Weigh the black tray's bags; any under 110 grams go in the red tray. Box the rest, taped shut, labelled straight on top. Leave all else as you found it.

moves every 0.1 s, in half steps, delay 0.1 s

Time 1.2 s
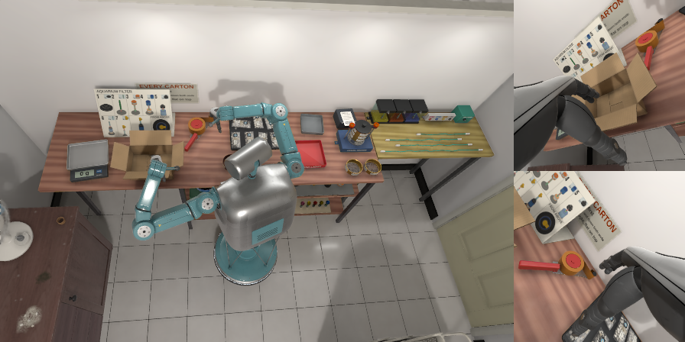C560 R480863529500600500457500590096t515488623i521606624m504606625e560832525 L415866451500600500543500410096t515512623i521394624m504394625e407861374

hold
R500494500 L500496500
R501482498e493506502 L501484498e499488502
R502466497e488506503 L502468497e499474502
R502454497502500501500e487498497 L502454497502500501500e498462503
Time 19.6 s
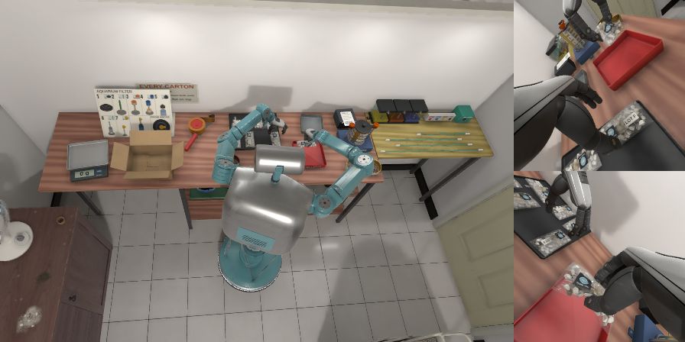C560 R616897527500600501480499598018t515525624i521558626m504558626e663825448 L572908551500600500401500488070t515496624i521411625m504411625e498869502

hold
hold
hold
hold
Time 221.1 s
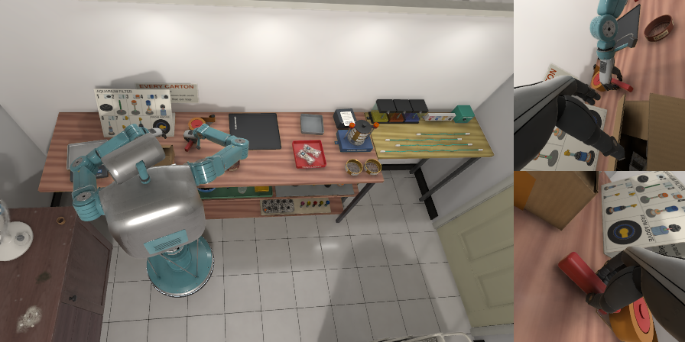C560 R441925537507599516409500541017t516531624i521562625m504563624e513851480 L401880502492599507435500424091t515506625i521400626m504400625e332849440

Rt501518495m501495499
Rt501517495i499487496
R500490500504500498500t501516495i499488496m500496499
R499474502508500496500t501514496i500490497m500497499
R500462503511502496500t501512497i500491497
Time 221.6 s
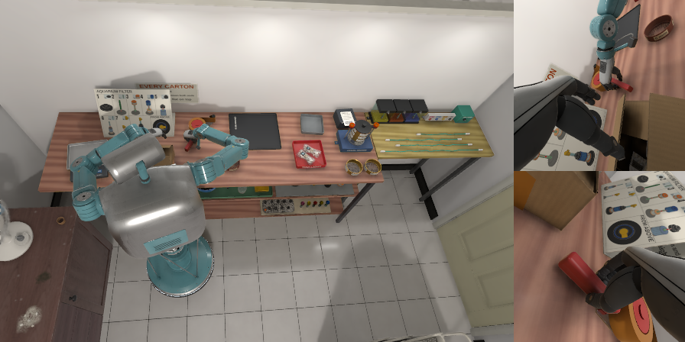C560 R441924537508598517409500541017t516530624i521562626m504563625e513851480 L401880502492599507435500424091t515506625i521400626m504400625e332849440

R502454501512502494500t501510497i500492497
R502452501512502494500t501509498i499492498
R500450503512502494500t501508498i499493498m500496498
R502450507513502493500t502509498
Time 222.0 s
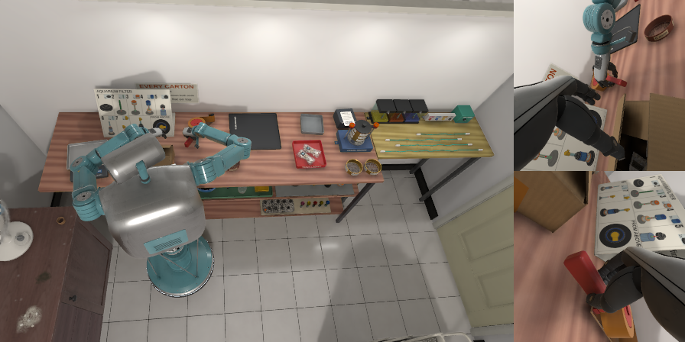C560 R442915538512596525410500543018t514530624i521562626m504565626e516848479 L401880502492599507435500424091t515506625i521400626m504400625e332849440

R503452510513502493500t503509498
R504454511513502493500
R506454512513502493500
R506456515513502493500
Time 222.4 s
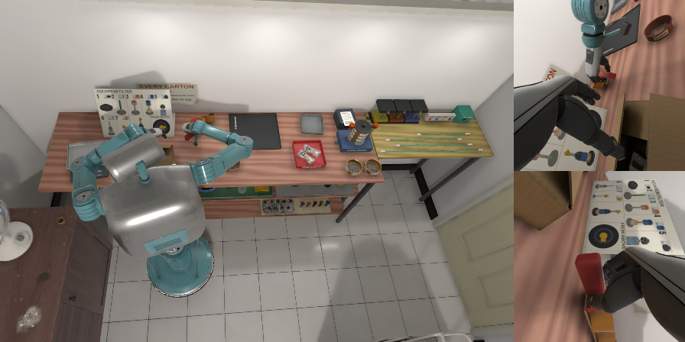C560 R442905540517593533410501544019t514529624i521561626m504566626e518846479 L401880502492599507435500424091t515506625i521400626m504400625e332849440

R508456516513502493500
R508458519513502493500t504510497i500494498m500493497
R507458521513500493500
R510462523513500490500
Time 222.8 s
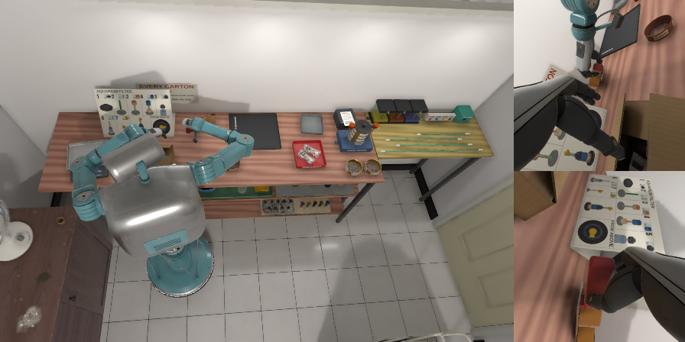C560 R444896544523588541411502545020t514529624i521561625m504566626e518843480 L401880502492599507435500424091t515506625i521400626m504400625e332849440

R512462524513502490500t503513496i499493498m500492496
R512466524512502491500t503516495i499492497m500491496
R510468523512500491500t503518495i499491497
R508478516509500495500t502518495i499490497
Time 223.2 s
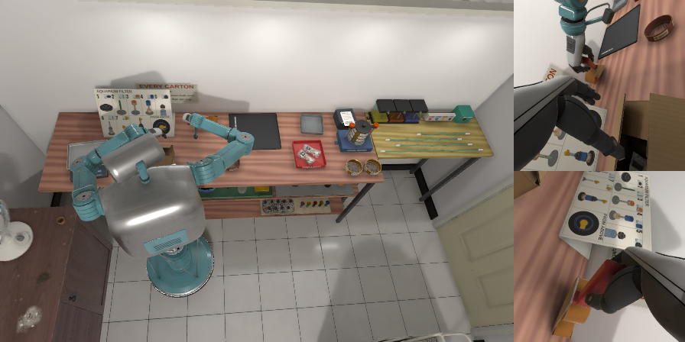C560 R446889548528583548411504546019t516529624i521561625m504565625e518841481 L401880502492599507435500424091t515506625i521400626m504400625e332849440

R502488507t502519494m500491496
hold
R500498500t501517495
hold
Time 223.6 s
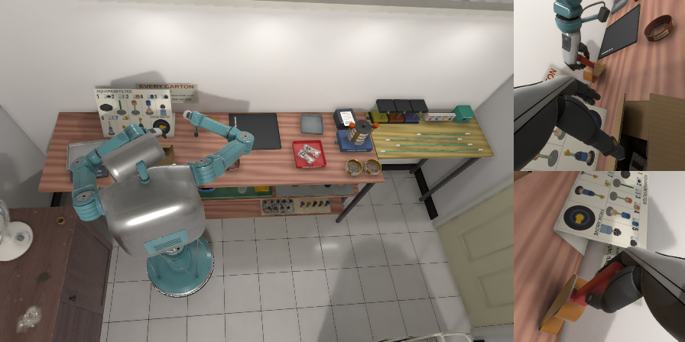C560 R448886551531580552411505546018t516530624i521561626m504565625e518840482 L401880502492599507435500424091t515506625i521400626m504400625e332849440

Rt501519494i500488496m500490496
R500498500501500498500t503530488i499481492m501487494
R502496501500500500500t503533486i499479491m501485493 L503500500500498500500
R506482512493500502500 L510506503500492500500
R513466525485500506500i500479491 L519512505500484500500
R519448540479500511500 L524514506500480500500
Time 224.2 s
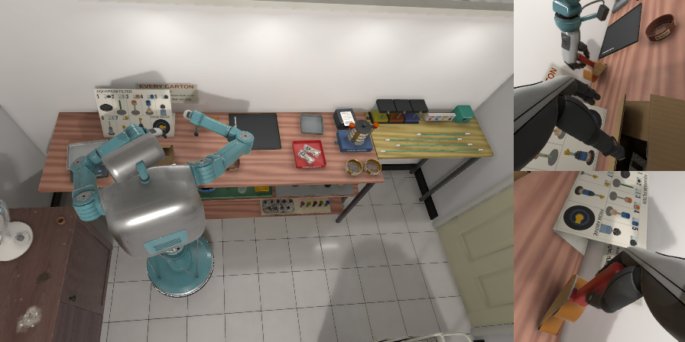C560 R448884552531581550411505546017t516530624i520561625m504564625e517840482 L402880503491599507436500423091t515506625i521400626m504400625e333849440

R523436548475500513500t503531487i499480492m500487494 L523512503500482500500
R524428551472500514500t502529488i498482493 L513508503500488500500
R520430549472500514500t501528489i499483493
R517442541477500513500t501526490m501490495
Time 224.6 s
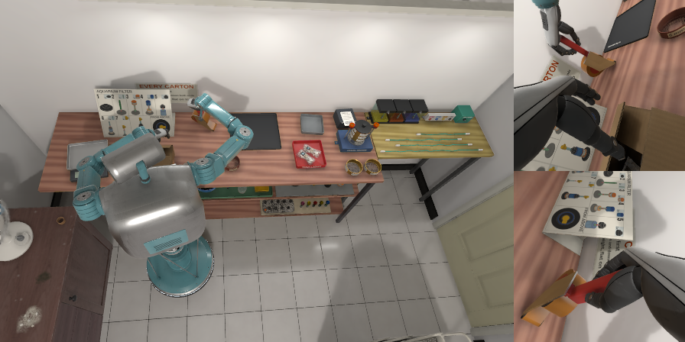C560 R453873562523591534411506545017t517530624i520561625m504563625e514833487 L406882504491599506446500416091t515506625i521400626m504400625e338851442

R512456530483500509500t500525491i500483494e472472524
R508474516i500484494m501491496
Rt499524491
Ri500485494
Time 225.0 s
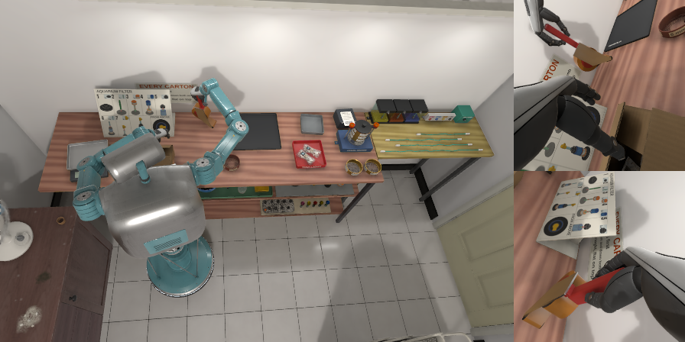C560 R455864568517596521410506544017t517530624i521561625m504563624e509828491 L406883504491599506447500415091t515506625i521400626m504400625e338851442

hold
R500498500500500500500
hold
hold
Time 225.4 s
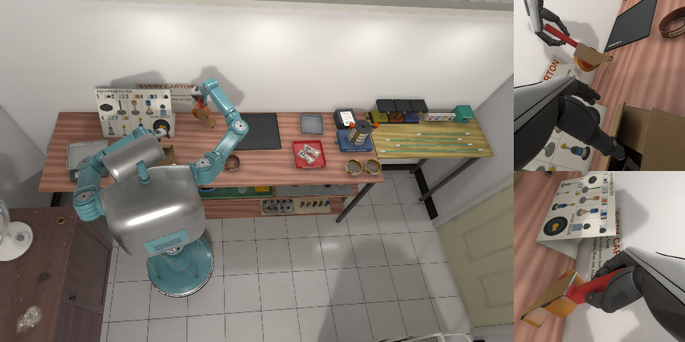C560 R455864568517596521410507544017t517530624i522561625m505563624e508828491 L406883504491599506447500415091t515506625i521400626m504400625e338851442

B500504496
B500516486
B500532472
B500544460
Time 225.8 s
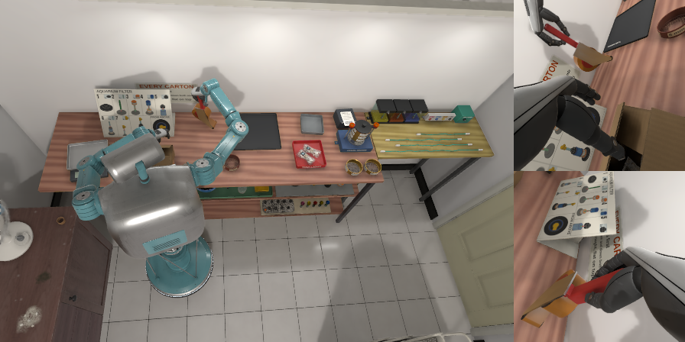C560 R457864567517596521411506545017t517530624i522561625m505563624e508828489 L406883503490599506445500416091t515506625i521400626m504400625e336851442

B501551454
B501551455
B501544461
B500531471
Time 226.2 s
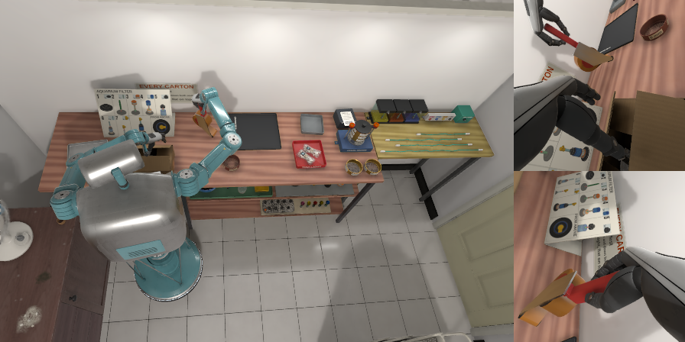C560 R458864553520596518418506557017t517530624i522561625m505563625e500828469 L400882497492599507435500424091t515506625i521400626m504400625e324851446

B500514486
hold
hold
hold
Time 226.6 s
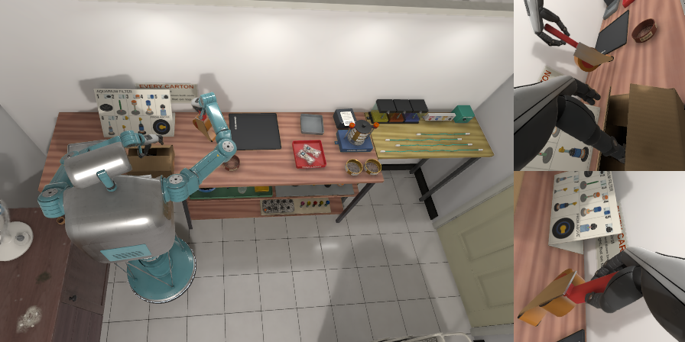C560 R459864547521596517421507561017t517530624i522561625m505563625e495828462 L398882494492599508430500428091t515506625i521400626m504400625e318851448

R496496499500500500500
hold
hold
hold
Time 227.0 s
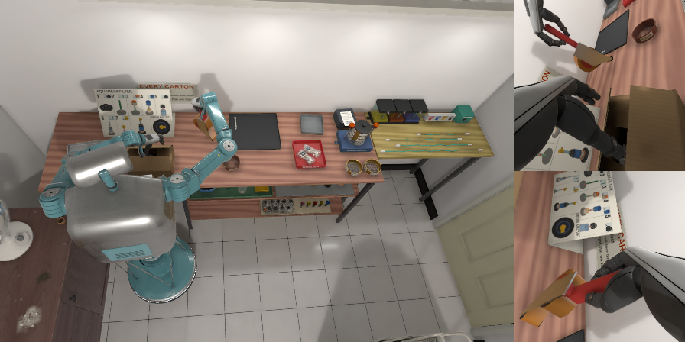C560 R459864548521596517421507561017t517530624i522561625m505563625e496828462 L398883495492599508431500428091t515506625i521400626m504400625e319851448

Rt499525491m500489495
hold
hold
L512506501500492500500
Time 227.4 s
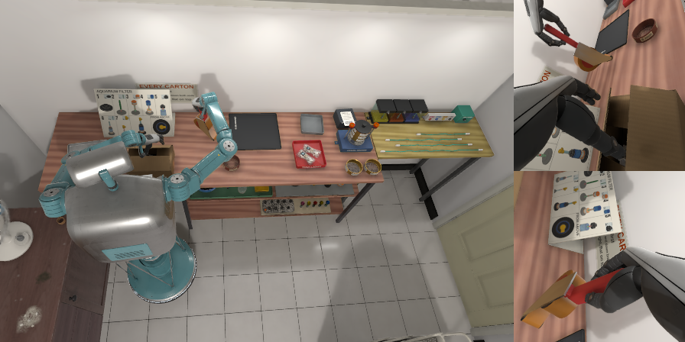C560 R459864548521596517421507561017t516530624i522560625m504563624e496828462 L398883495492599508431500428091t515506625i521400626m504400625e319851448

L524514501500484500500
L530516501500480500500
L524514501500482500500
L514508501500490500500
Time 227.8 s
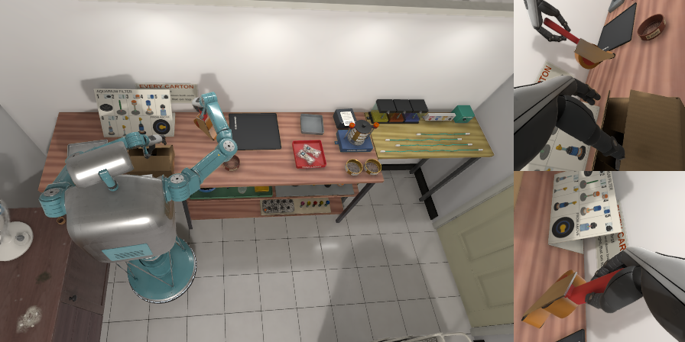C560 R459864548521596517421507561017t516530624i522560625m504563624e496828462 L402885495491599507438500422091t515506625i521400626m504400625e324852448

L504502501501496498500
hold
hold
L498518499
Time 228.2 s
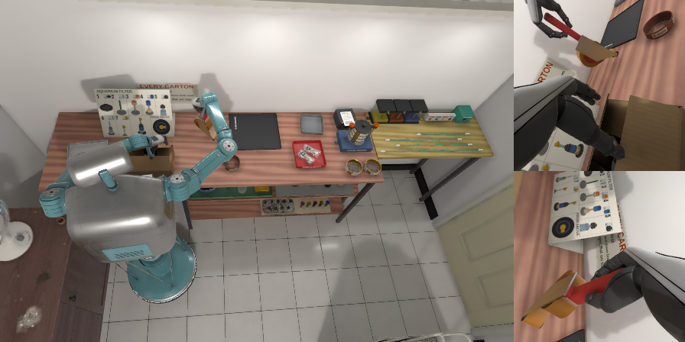C560 R459864548521596517421507561017t516530624i522560625m504563624e496828462 L404886495492599506442500419091t515506625i521400626m504400625e326853448

Rt499525491i498486495 L497538498
L496550495
L499554494
L499556494
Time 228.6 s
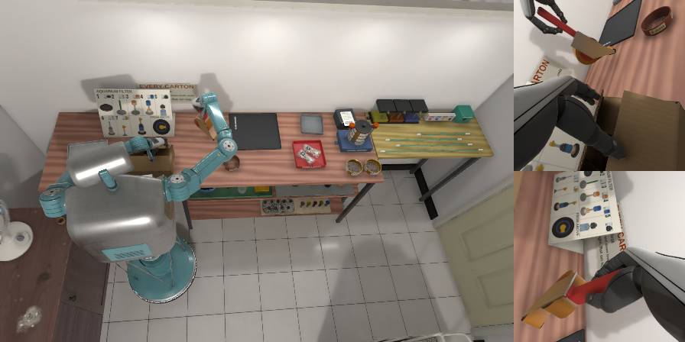C560 R459864548521596517421507561017t516530624i521561625m504563624e496828462 L404892495492599507442501419091t515506625i521399625m504400625e326856446

L499554494
L498548496
L497540498t502500500i501502500
Lt503500499
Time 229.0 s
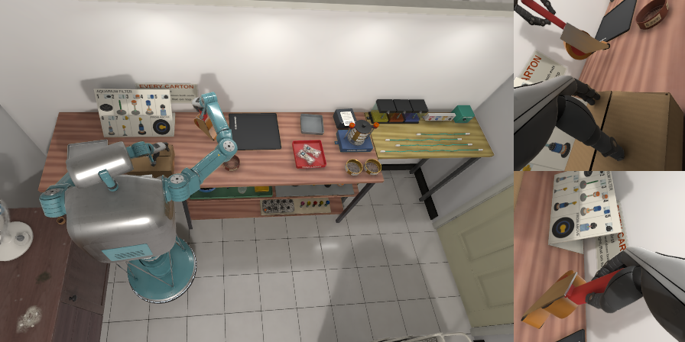C560 R459864548521596517421507561017t516530624i521561625m504563624e496828462 L404901494492599507441501419092t514507625i521399625m504400625e326860443

Lm500499500
L497516498
Lt504499500
hold
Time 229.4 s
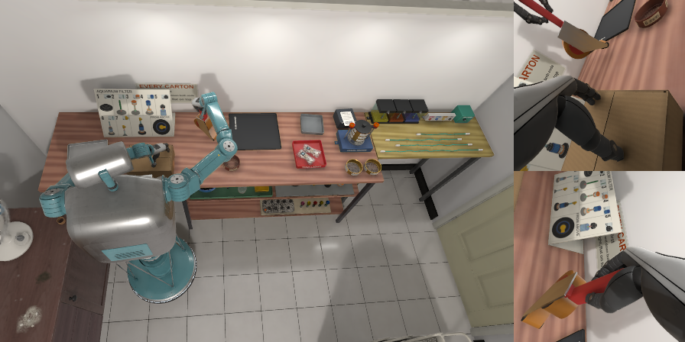C560 R459864548521596517421507561017t516530624i521561625m504563624e496828462 L404903494492599507441501419092t513507623i521400625m504401625e326861442

R492492501500498500500 Lt505499501
R474480500499496502500 Li500501501m500499501
R452466500498494503500 Lt506499501m500498501
R429452500494490505500
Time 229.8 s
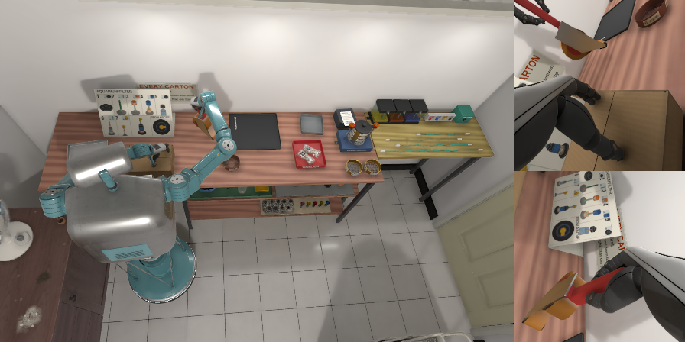C560 R457862547520596517420506560017t516530624i521561625m504563624e495828463 L404903494492599507441501419092t513507624i521400625m504401625e326861442

R415442502492488507500 Lt506499501
R409438503494488505500 Lt507499501
R407440499494488505500
R405444492492486507500
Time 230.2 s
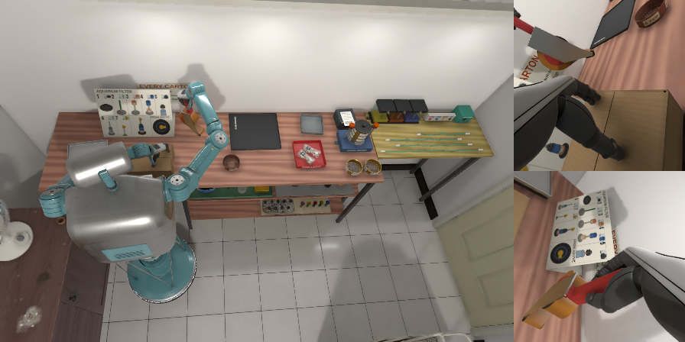C560 R438850547515598513415506552017t516530624i521561625m504563624e485824470 L404903494492599508441501419091t514507624i521400626m504401625e326861442

R403450488492486507500 Lt507499501i499500500m500497501
R399458483492486507500
R400468475491486505500e442478519
R399478470491486505500e445482515 L498516499496498502500t504500500m500498500
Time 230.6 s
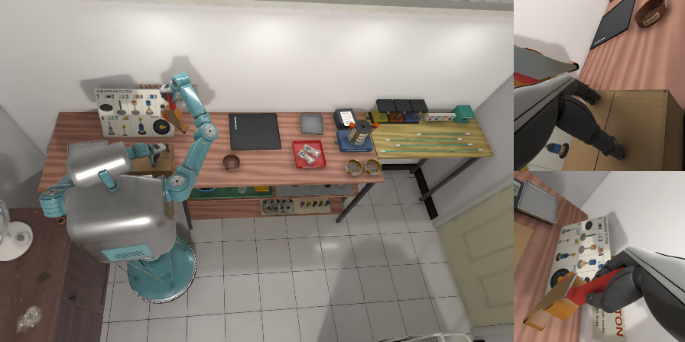C560 R416840544509599508410505543017t516530624i521561625m504563624e471818476 L404903494492599508441502419091t515506625i521400626m504400626e326861442

R400486463492488504500e446490514 Lt501496501i500502501m500501500
R401492458492488504500e449494511 Lt500494501i500504501m500502500
R400496455492488504500e448496508
R400498455491486505500e445498505
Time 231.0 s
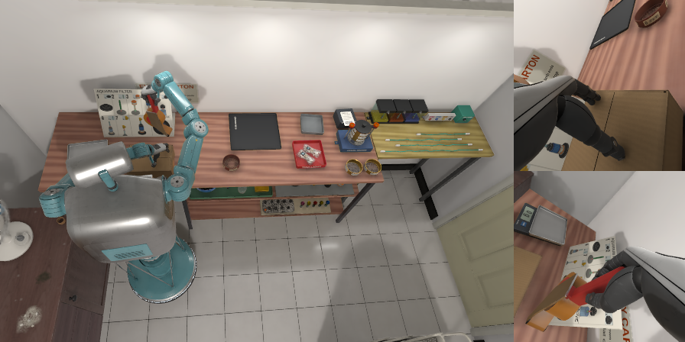C560 R395838535506600503406505534017t516530624i521561625m504563624e460816479 L404903494492599507441501419091t514507625i521401626m504401625e326861442

R400498455491486505500
R402498457491488505500
R402498457492488504500 Lt501495501i500503500
R402498454492488504500 Lt501496501i500502500m500501500
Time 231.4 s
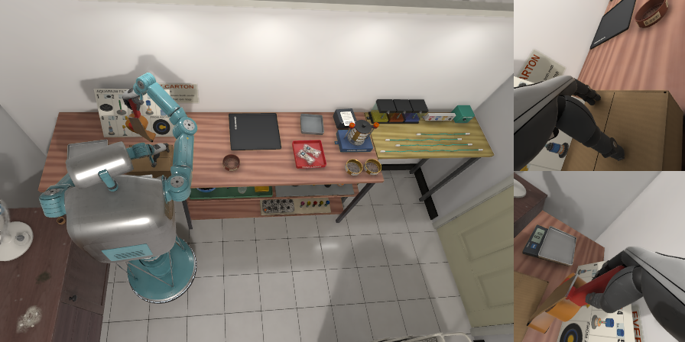C560 R374838525503600497403504524017t516530624i521561625m504563624e447816480 L404903494492599507442501419091t514507624i520401626m504401625e326861442

R402498454491486505500
R400498455491486505500 Lt501497501m500500501
R402500454492488504500t499524491i500486495e418478482 Lt501498501i501501501
R403502452492486504500e421468474 Li501501500
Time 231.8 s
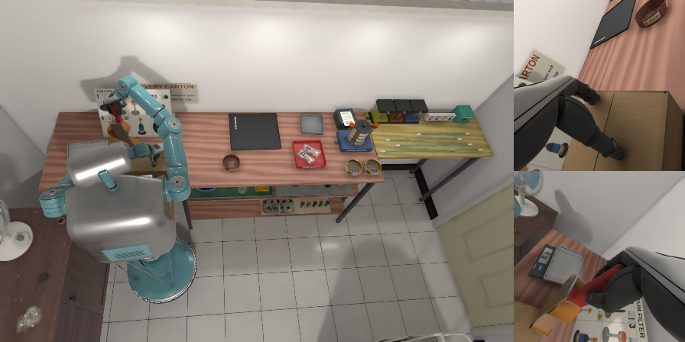C560 R352838514501600490401503514017t516530624i521561625m504563624e431814478 L404903494492599507442501419091t514507625i520400625m504401625e326861442

R416514445491486505500e442476480
R436532435489486504500e473494489 Lt501494501i500504500m500501500
R466552430489486504500e511516506
R491564430489486504500e538524517 Lt501493501i500504501
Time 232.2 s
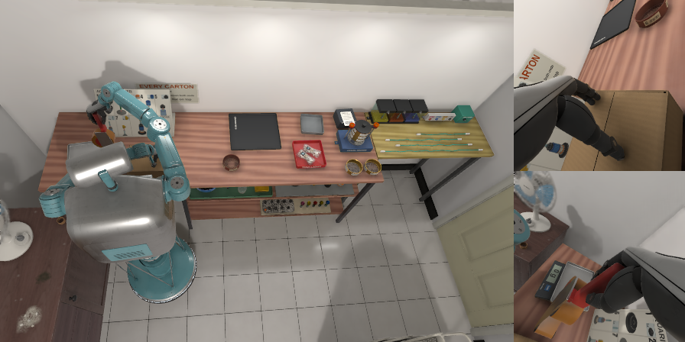C560 R336843501501599484400501504017t515530624i522560625m504563624e418810473 L404903494492599507442501419091t514506625i521401625m504401625e326861442

R509562439490488503500e548528517 Lt501495501i500503501
R513548454492492501500e537526511 Lt502496501i500502501
R508528473 Lt502497501m500501501
R503512490 L496516499
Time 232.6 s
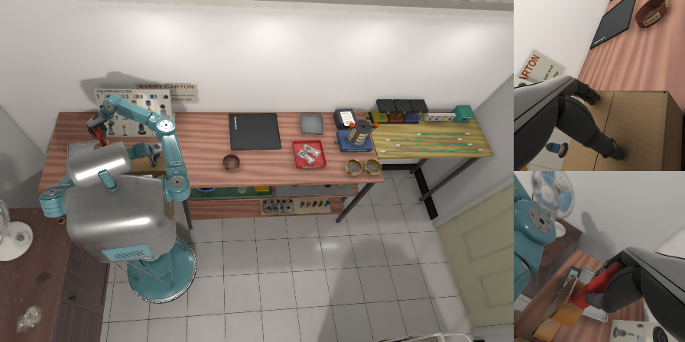C560 R337855489501598478400500496017t515530624i522560625m504563624e426815476 L404903494492599507442501419091t513507624i521401626m504401625e326861442

R503502500 Lt502498500i501501500
hold
hold
hold
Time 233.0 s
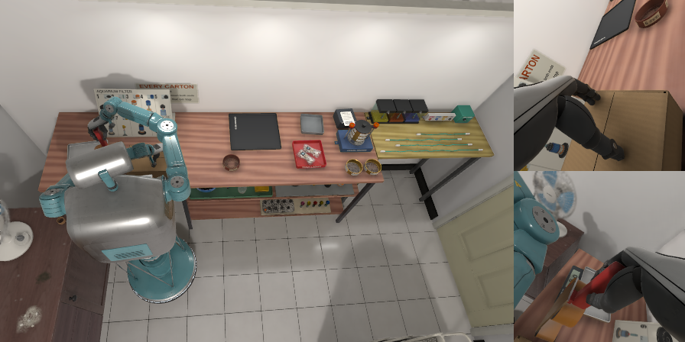C560 R337856488501598478400500496017t514530624i522560625m504563624e427816477 L404903494492599507441501419091t514507624i521401625m504401625e326861442

Lm500500501
R500498503
R502500504t502524491i498487495 Lt501498501
hold
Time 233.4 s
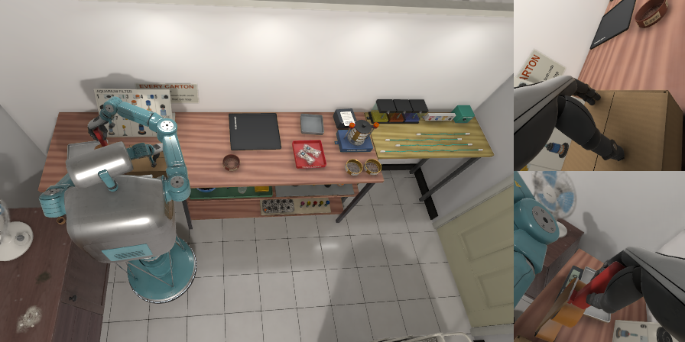C560 R337856488501598478400500496017t514530624i522560625m504563624e427816477 L404903494492599507441501419091t514507624i521401625m504401625e326861442

hold
Li500500501
Lm500499500
R500498503
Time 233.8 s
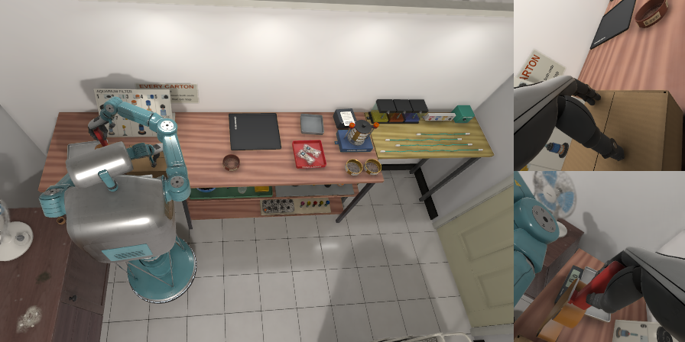C560 R337856488501598478400500496017t515530624i521561625m504563624e427817477 L404903494492599507441501419091t514507624i521400626m504401625e326861442

R507504508503502502500 Lt501497501i500501500m500501500
R514512511508504509500 Lt501494501i500503500
R519516512511508511500 Lt501493501i500504500m500502500
R521516512511508511500 Lt501494501
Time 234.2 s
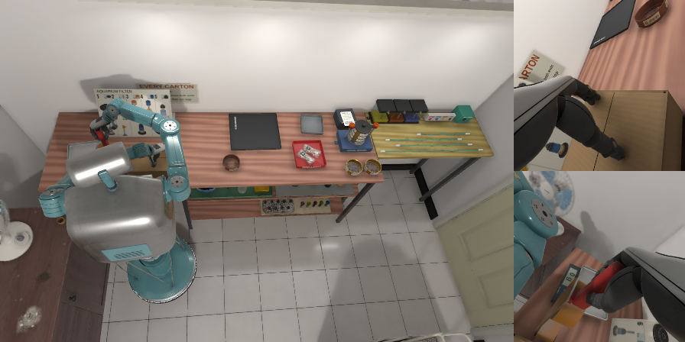C560 R339858490497598482400496498017t515530624i521561625m504563624e430818477 L404903494492599507441501419091t514506624i521400626m504400625e326861442

R519516512511506511500 Lt502495501i500503500
R517514511509504507500 Lt502496501m500501501
R509506507506496492500 Lt502497501i500502501m500500501
R502502504504486475500
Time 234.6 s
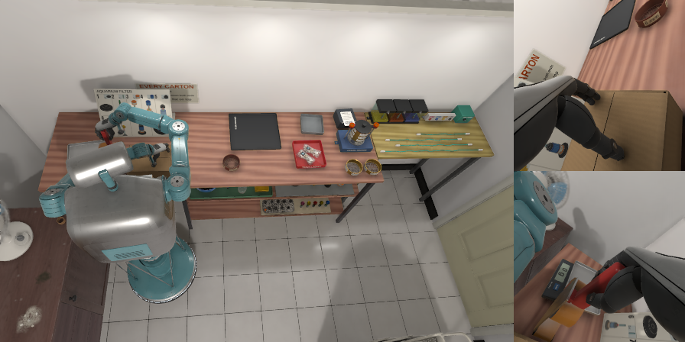C560 R343861492491599490400491502017t515530624i521561625m504563624e439820479 L404903494492599507441501419091t514507624i521400625m504401625e326861442

R499498502501482466500 Lt502498501
R500498500500486464500 Li500501500
R502498501501490466500t503525491i499486495
R503498500503494467500 Lt501498500
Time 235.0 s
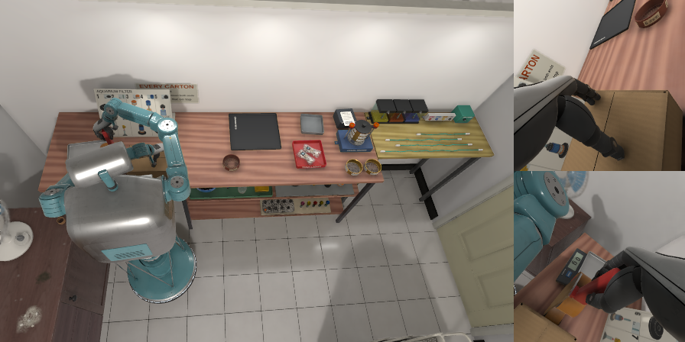C560 R343861493515599492401514491017t515530624i521561625m504562623e428816477 L404903494492599507441501419091t514506625i521400626m504401625e326861442

R503498500503498477500 Lt501497500i500502500
Rt501524491i500482494
hold
Lt501498501i500501501
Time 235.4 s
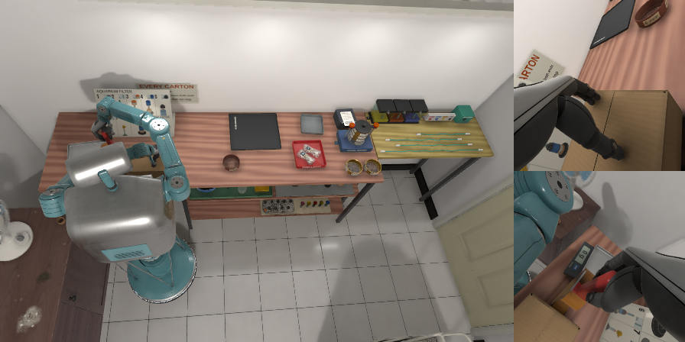C560 R343861492525596493404525489017t516531624i521564626m504563624e420813474 L404903494492599507441501419091t514506624i521400625m504400625e326861442

hold
R504498498503498492500
R505494491507498491500 Lt501499500
R504492488510498490500 Lt501498500
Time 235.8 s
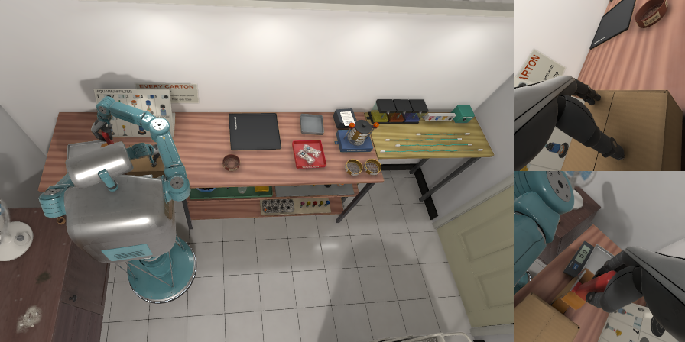C560 R343861492526596494404525489017t516532624i521564626m504564624e420812474 L404903494492599507441501419090t514506625i521401626m504400625e326861442

Rt501522492i499480493m501488495e498480496 Lt501496501i500502500m500501500
Lt501497501i500501500
Lt501498501
hold
